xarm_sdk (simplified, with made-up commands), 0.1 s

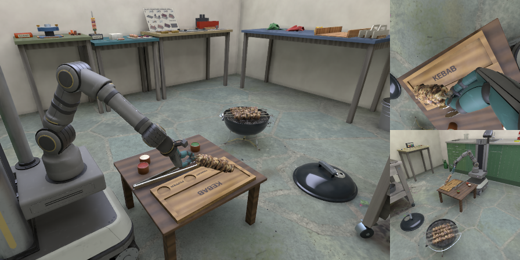R 461 -293 515, 95 19 -25, -24 -5 -97, 0, tips 13 34 104, 18 44 105, 5 44 105. Base. Camera 11 -939 1019, 53 73 -44, 81 -59 -1
arm.set_servo_cartesian([461.0, -293.4, 514.6, -104.2, 0.0, -78.9])
arm.set_gripper_position(0)
arm.move_thumb(13.4, 33.6, 103.9)
arm.move_index(18.0, 44.2, 105.2)
arm.move_middle(4.5, 44.1, 105.0)
base.move(0.0, 0.0, 0.0)

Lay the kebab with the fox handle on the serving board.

arm.set_servo_cartesian([444.1, -293.8, 487.4, -104.1, 0.0, -78.9])
arm.move_thumb(14.1, 63.6, 86.9)
arm.move_index(15.8, 22.9, 93.7)
arm.move_middle(4.3, 35.3, 100.5)
